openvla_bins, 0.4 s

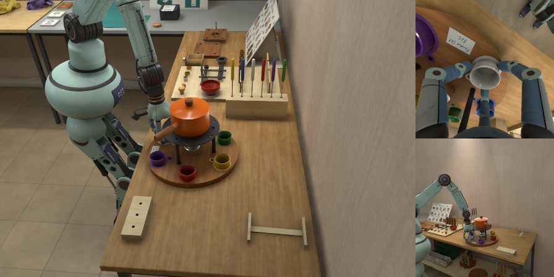R -164 -14 1383, 11 81 58, 9 -59 80, 57, tips 0 -36 146, 32 18 146, -32 19 147. Base. Camera 882, -3 -79 -62

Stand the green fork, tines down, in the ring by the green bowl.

127 126 127 128 128 128 123 128 125 128 131 129 128 126 129 128 128 128 128
